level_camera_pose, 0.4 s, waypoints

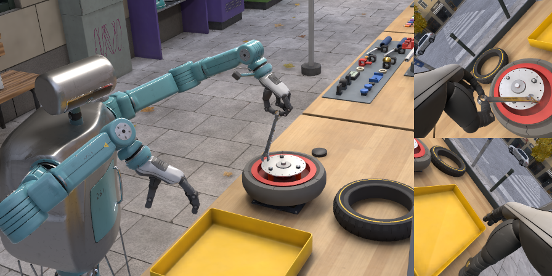R -145 754 1187, 0 100 0, 98 0 -21, 96, tips 15 -12 123, 21 106 124, 4 106 125. L 169 767 1696, 0 100 0, -80 0 59, 6, tips 17 -32 106, 18 -61 108, 6 -45 62. Base. Camera 1020, -3 44 90, 100 8 0
R464689547500600500598500479096t500500500i500500500m500500500 L542692674500600500420500559006t500500500i500500500m500500500 B500500500

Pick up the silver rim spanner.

L555716691500600500419500559000t500496497i501506497
